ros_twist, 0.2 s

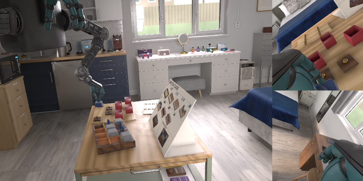R 598 -448 606, 0 0 -100, 100 0 0, 96, tips 15 -12 123, 21 106 124, 4 106 125, -13 107 122. L 103 350 107, -1 -2 -100, -87 -49 2, 9, tips 15 -35 125, 24 -58 126, 6 -60 126, -10 -41 61. Base. Camera 1032 -936 590, -42 87 -28, 91 41 -7

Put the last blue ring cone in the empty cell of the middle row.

right_twist: {linear: {x: 0.000, y: 0.000, z: 0.000}, angular: {x: 0.00, y: 0.00, z: 0.00}}
right_gripper: {position: 0.096}
right_thumb: {thumb_x: 0.000, thumb_y: 0.000, thumb_z: 0.000}
right_index: {index_x: 0.000, index_y: 0.000, index_z: 0.000}
right_middle: {middle_x: 0.000, middle_y: 0.000, middle_z: 0.000}
right_ring: {ring_x: 0.000, ring_y: 0.000, ring_z: 0.000}
left_twist: {linear: {x: 0.090, y: -0.099, z: 0.155}, angular: {x: 0.05, y: -0.04, z: 0.12}}
left_gripper: {position: 0.000}
left_thumb: {thumb_x: 0.000, thumb_y: 0.000, thumb_z: 0.000}
left_index: {index_x: 0.000, index_y: 0.000, index_z: 0.000}
left_middle: {middle_x: 0.000, middle_y: 0.000, middle_z: 0.000}
left_ring: {ring_x: 0.000, ring_y: 0.000, ring_z: 0.000}
cmd_vel: {linear: {x: 0.000, y: 0.000}, angular: {z: 0.00}}
